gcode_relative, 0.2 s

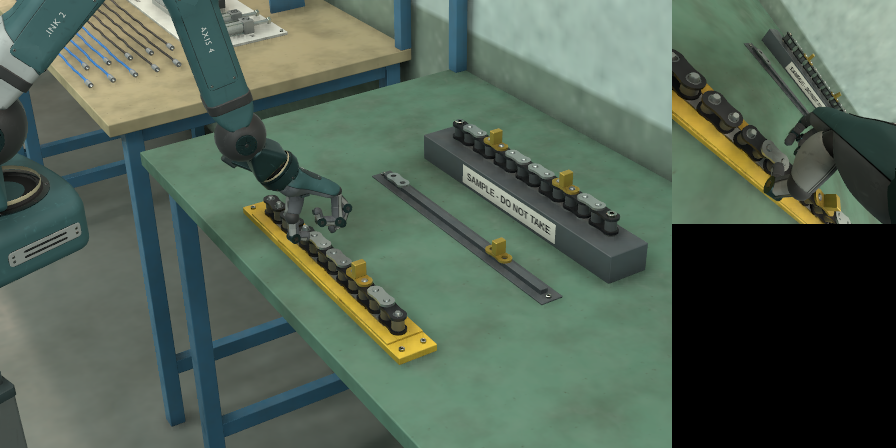R 475 -204 53, -4 -12 -99, 95 -31 0, 19, tips 17 23 107, 17 71 107, 6 44 68. Base. Camera -559 -1305 950, 60 62 -50, 70 -72 -5

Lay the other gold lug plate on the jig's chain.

G91 G1 X-0.9 Y-0.1 Z23.1 A2.0 B-0.7 C-2.5 S19.6
M100 (middle) 0.0 -0.1 2.2
